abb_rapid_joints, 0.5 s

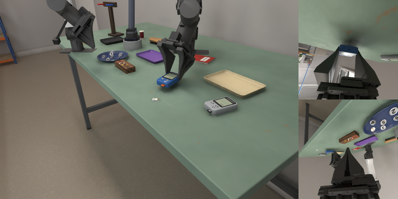R joints 28 11 101 58 48 -72, 330 -63 104, -19 66 -73, -97 -26 2, 0. L joints -3 2 129 14 69 -25, 418 275 33, 55 -33 -77, 49 87 -3, 49. Camera 1083 352 326, -84 -22 -50, -22 97 -5
T_ROB_R: MoveAbsJ [28.0,10.6,100.6,57.7,48.0,-72.3], vmax, fine, tool0;
T_ROB_R: g_MoveTo 0.0;
T_ROB_L: MoveAbsJ [-2.9,1.9,129.3,14.0,69.0,-25.0], vmax, fine, tool0;
T_ROB_L: g_MoveTo 49.1;

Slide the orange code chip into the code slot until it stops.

T_ROB_L: MoveAbsJ [-2.9,4.5,132.8,4.0,72.3,-20.4], vmax, fine, tool0;
T_ROB_L: g_MoveTo 44.7;
